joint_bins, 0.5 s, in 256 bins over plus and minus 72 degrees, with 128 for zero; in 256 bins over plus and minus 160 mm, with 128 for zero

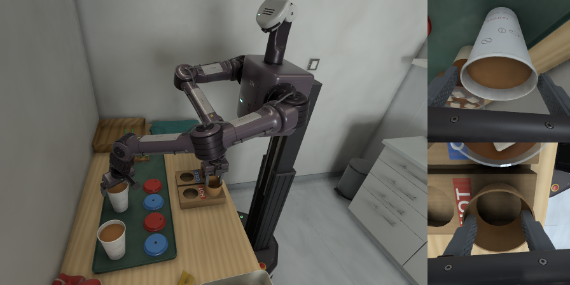R joints 88 -9 -120 105 -62 -10 107, 261 69 99, 0 0 -100, -100 -9 0, 55. L joints 79 15 -101 47 -49 10 71, 677 63 131, 24 -35 -91, 82 58 0, 100. Torso joints 840. Base. Camera 515 817 838, -25 -80 -55, -97 24 9

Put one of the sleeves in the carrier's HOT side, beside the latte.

128 128 128 128 128 128 128 131 127 127 128 126 128 129 127 233 128 128 128 128
